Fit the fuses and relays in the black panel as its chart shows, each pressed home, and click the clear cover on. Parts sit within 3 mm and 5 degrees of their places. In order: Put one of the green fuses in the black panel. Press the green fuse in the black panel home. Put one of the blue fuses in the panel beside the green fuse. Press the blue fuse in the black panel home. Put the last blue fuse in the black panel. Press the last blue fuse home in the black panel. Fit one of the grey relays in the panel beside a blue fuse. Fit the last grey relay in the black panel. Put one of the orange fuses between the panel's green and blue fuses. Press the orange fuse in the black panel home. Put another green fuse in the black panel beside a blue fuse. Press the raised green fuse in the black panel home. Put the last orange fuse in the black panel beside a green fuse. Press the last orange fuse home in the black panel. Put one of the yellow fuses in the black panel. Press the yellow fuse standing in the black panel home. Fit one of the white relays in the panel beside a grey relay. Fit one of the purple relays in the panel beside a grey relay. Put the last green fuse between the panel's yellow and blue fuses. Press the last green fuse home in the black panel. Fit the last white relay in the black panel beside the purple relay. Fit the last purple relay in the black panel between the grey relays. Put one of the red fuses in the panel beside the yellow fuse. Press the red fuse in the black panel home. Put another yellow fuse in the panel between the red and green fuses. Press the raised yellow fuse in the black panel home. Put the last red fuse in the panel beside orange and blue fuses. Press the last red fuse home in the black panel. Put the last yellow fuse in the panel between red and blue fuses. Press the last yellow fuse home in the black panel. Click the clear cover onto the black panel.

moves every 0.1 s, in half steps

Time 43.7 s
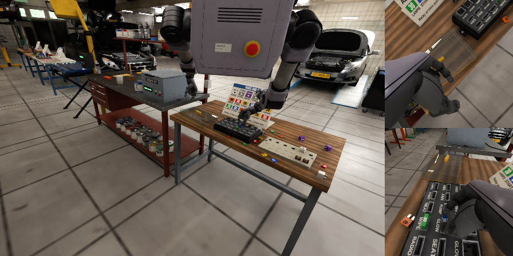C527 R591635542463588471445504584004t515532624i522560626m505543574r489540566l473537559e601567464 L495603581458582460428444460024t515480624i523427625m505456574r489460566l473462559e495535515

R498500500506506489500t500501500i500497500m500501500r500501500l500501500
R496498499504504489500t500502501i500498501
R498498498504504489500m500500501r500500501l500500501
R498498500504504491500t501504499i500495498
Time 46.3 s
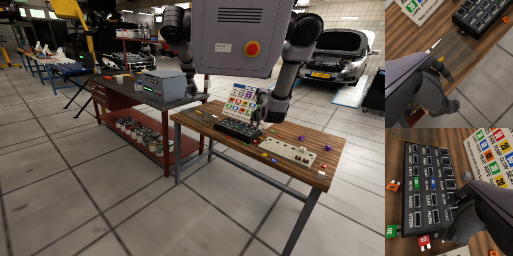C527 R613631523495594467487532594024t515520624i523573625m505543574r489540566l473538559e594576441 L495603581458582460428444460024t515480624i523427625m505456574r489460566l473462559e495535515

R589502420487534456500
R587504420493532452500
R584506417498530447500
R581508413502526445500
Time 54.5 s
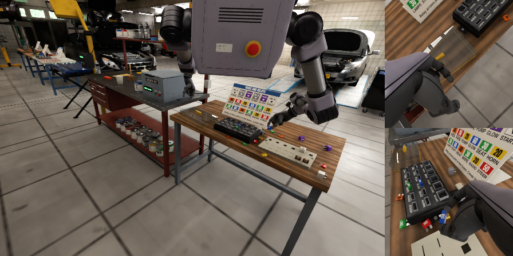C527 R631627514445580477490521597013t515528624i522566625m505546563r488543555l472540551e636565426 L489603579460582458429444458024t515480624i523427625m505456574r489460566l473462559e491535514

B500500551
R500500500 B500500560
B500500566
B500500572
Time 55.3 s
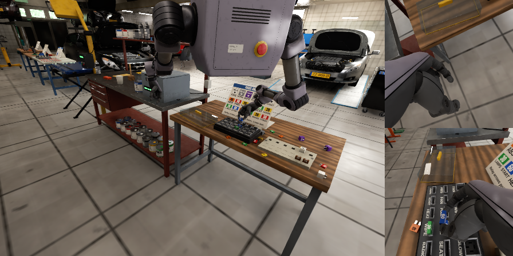C527 R588627544458580457453521585013t515528624i522566625m505546563r488543555l472540551e626565466 L431603549480582446451444433024t515480624i523427625m505456574r489460566l473462559e459535490

B500500557
B500500546
B500500534
B500500521
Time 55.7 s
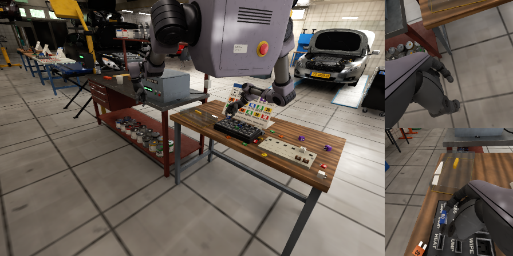C527 R569627551465580451440521577013t515528624i522566625m505546563r488543555l472540551e619565479 L413603533488582444462444427024t515480624i523427625m505456574r489460566l473462559e450535478

B500500509
hold
hold
hold
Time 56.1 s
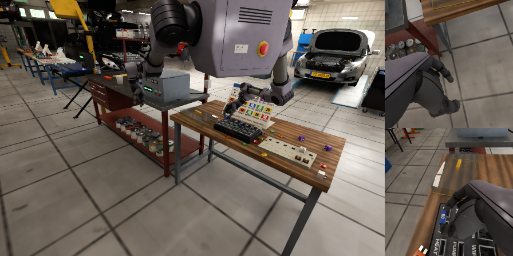C527 R567627551466580451439521577013t515528624i522566625m505546563r488543555l472540551e618565480 L412603531489582443463444426024t515480624i523427625m505456574r489460566l473462559e449535477

hold
R500532498504504501500
R500560498506506501500
R497552496t501512497
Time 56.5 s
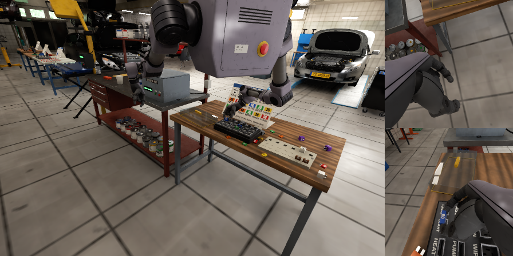C527 R567633551464581453441519578013t515528624i522566625m505546563r488543555l472540551e615566479 L412603531489582443463444426024t515480624i523427625m505456574r489460566l473462559e449535477

R498526500t501514496i499486496
R500512500t501512497i499488497
R499506496t502510497i499490497
R500504498
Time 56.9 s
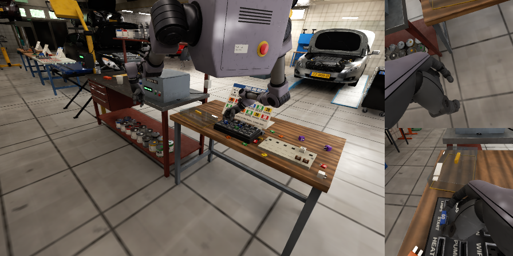C527 R566637551464581454441519579012t513528624i522566625m505546563r488543555l472540551e613567479 L412603531489582443463444426024t515480624i523427625m505456574r489460566l473462559e449535477

R500502502
R500502502i499491497
hold
R500502498
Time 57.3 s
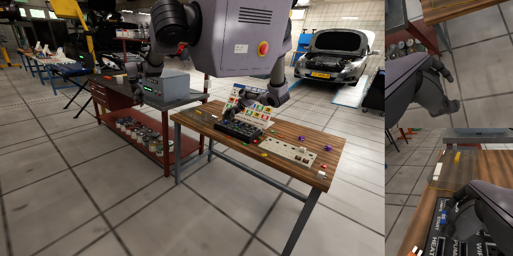C527 R566638551464581454441519579013t513528623i522566625m505546563r488543555l472540551e613567480 L412603531489582443463444426024t515480624i523427625m505456574r489460566l473462559e449535477

hold
hold
hold
hold
R500502502
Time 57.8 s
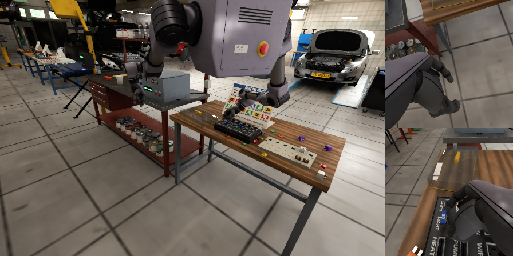C527 R566638551464581454441519579012t513528623i522566625m505546563r488543555l472540551e613568480 L412603531489582443463444426024t515480624i523427625m505456574r489460566l473462559e449535477

R501502504500500502500
R498502502503500504500t503510498
R496502499505500505500
R499502496507500507500
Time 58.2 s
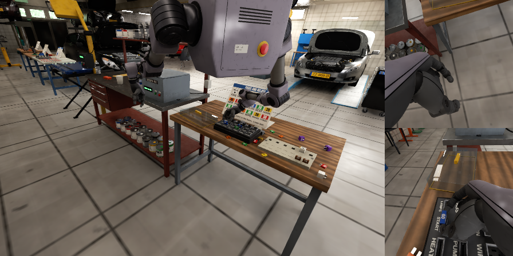C527 R566638551462581455441516579013t514528624i522566625m505546563r488543555l472540551e613567480 L412603531489582443463444426024t515480624i523427625m505456574r489460566l473462559e449535477

R504504497508500509500t502513497i499489497
R506506497510500510500t503516495i499486496
R505506495510500510500t503518495i499483495
R503506493505502507500t503521493i499481493
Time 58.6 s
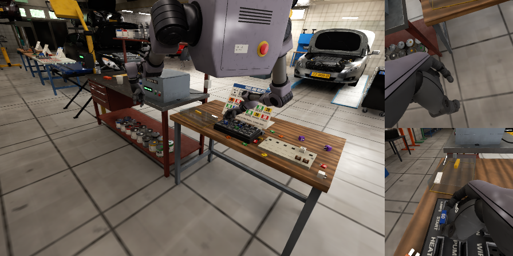C527 R567639551457581461440506580012t515528624i522566625m505546563r488543555l472540551e616566478 L412603531489582443463444426024t515480624i523427625m505456574r489460566l473462559e449535477

Rt503523492i498478492
Rt503524492i498477491
hold
Rt504524491i498476491
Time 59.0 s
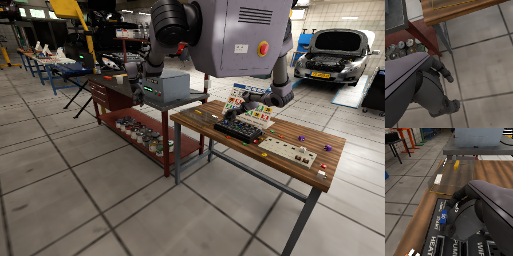C527 R567639551455581462440505580012t514529623i522566625m505546563r488543555l472540551e617566478 L412603531489582443463444426024t515480624i523427625m505456574r489460566l473462559e449535477

R497506496t504525491
R497508496
R497510496
R497510496t505525491i498476490
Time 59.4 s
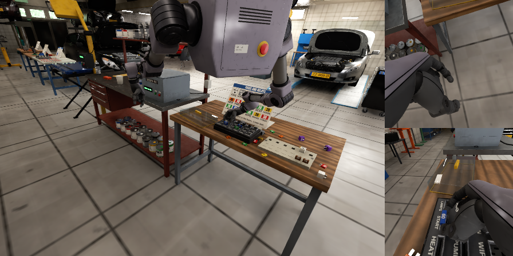C527 R567639551455581462440505580011t514529623i522566625m505546563r488543555l472540551e616566478 L412603531489582443463444426024t515480624i523427625m505456574r489460566l473462559e449535477

hold
hold
hold
Rt502513496i499487496
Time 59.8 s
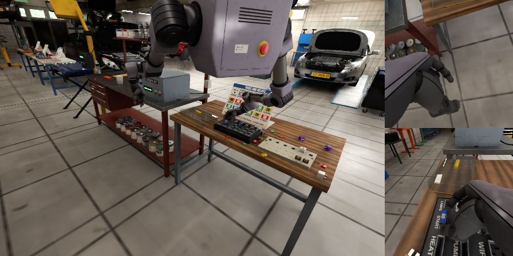C527 R567640551455581462440505580012t514529623i522566625m505546563r488543555l472540551e616567478 L412603531489582443463444426024t515480624i523427625m505456574r489460566l473462559e449535477

R497504496t500501500i500499500
R499500496t500499500i500501500
R500496498
R500482498t500499500i500500499
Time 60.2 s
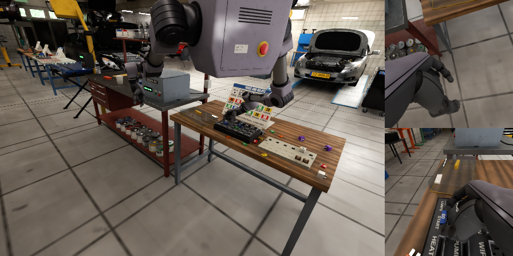C527 R567639550455581462440505580015t514527624i522568625m505546563r488543555l472540551e617567477 L412603531489582443463444426024t515480624i523427625m505456574r489460566l473462559e449535477

R500468500i500500499
R500474500t500498500i500502500
Rt500496500m500499504r500499503l500499503
Rt501496500m500499506r500499505l500499504
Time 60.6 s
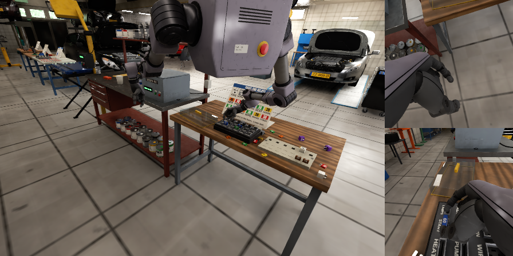C527 R567635550456581462440505580018t514524624i523570625m505545565r488542557l472539553e620565476 L412603531489582443463444426024t515480624i523427625m505456574r489460566l473462559e449535477

Ri500501501m500500506r500499505l500499504
Rt501501501m500499508r500498508l500498506
R500500500504500497500t501505501i500497501
R500500500505502493500t500509501i499493500
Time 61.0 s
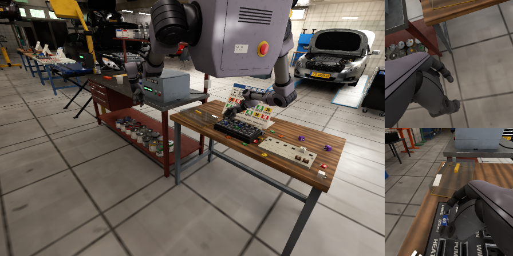C527 R567635550457582463441505580015t515525625i522569626m505544574r489540566l473537559e620565476 L412603531489582443463444426024t515480624i523427625m505456574r489460566l473462559e449535477

R500500498504504491500t500511500i499490500
R498498498506506491500t500505500
R498498498508506488500t500505500i499494500
R498500498508506488500t500503499i499495499
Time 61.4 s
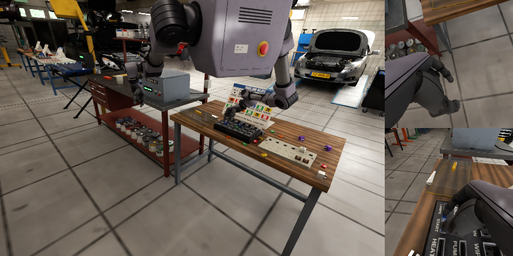C527 R567635550462587469444505583002t515534625i521559626m505544574r489540566l473537559e619567472 L412603531489582443463444426024t515480624i523427625m505456574r489460566l473462559e449535477

R496500499508506488500t501513496i499487495m500500498r500500498l500500498
R496498499508504488500t500501500i500498500m500500499r500499500l500501500
R497498496506504489500t501506498i500494498m500500499r500500499l500500499
R500500498506506491500m500500497r500500497l500500497
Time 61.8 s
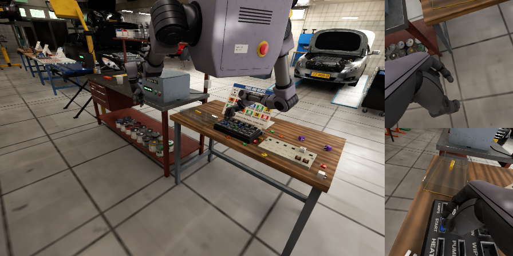C527 R567634550469592475448506585000t515540623i521552624m505544573r489540565l473538558e618568467 L412603531489582443463444426024t515480624i523427625m505456574r489460566l473462559e449535477

R498500498506506491500t500497501i501504501m500500501r500500501l500500501
R498500498504504491500
R498506500503502495500i500504502
R500514500
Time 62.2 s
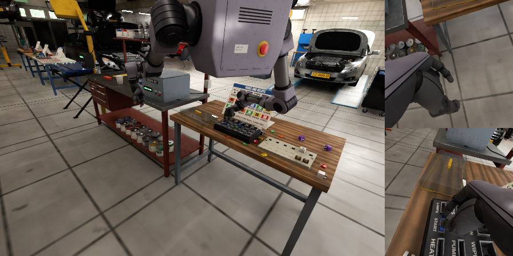C527 R566635550472594479451505587000t515536624i521556626m505544574r489540566l473538560e615570464 L412603531489582443463444426024t515480624i523427625m505456574r489460566l473462559e449535477

R500514500
R499518496
R499522494t499501500
R499522494i500503500
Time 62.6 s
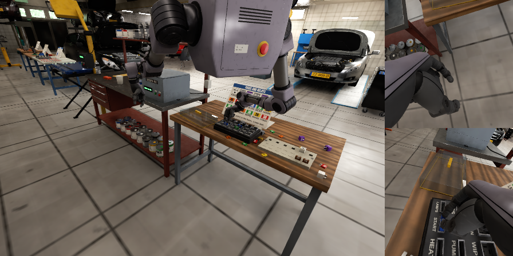C527 R566637551472594479451505587000t516536624i521555626m505544574r489540566l473538560e614570464 L412603531489582443463444426024t515480624i523427625m505456574r489460566l473462559e449535477

R501516496
R499516494
Rt497501500
Rt496501500
Rt495498500i500503501
R497508494t495494499i500506500
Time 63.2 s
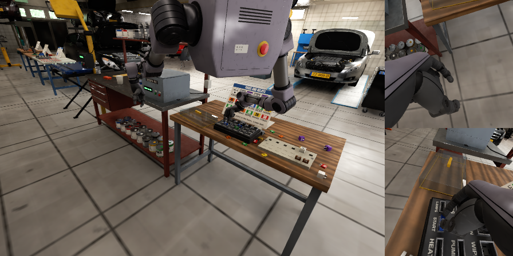C527 R566637551473594479451505587000t516536624i521558626m505544574r489540566l473538560e614570465 L412603531489582443463444426024t515480624i523427625m505456574r489460566l473462559e449535477

R499500494t495489499i501510500
R501484494t496484500i501511500
R507470503502500500500t499483500i501510500
R532480527505504495500t502492500
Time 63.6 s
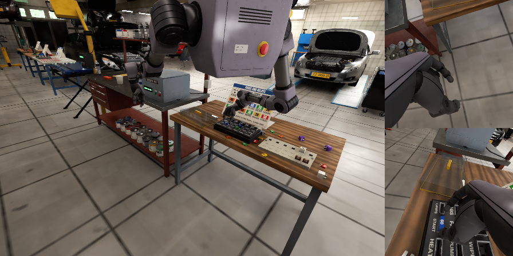C527 R568633551473594480451505587023t512519624i523571625m505544574r489540566l473538560e616569464 L412603531489582443463444426024t515480624i523427625m505456574r489460566l473462559e449535477

R558502548508508488500t503499500
R577512561511510486500t502502501
R582514568513512483500
R585514569515512483500
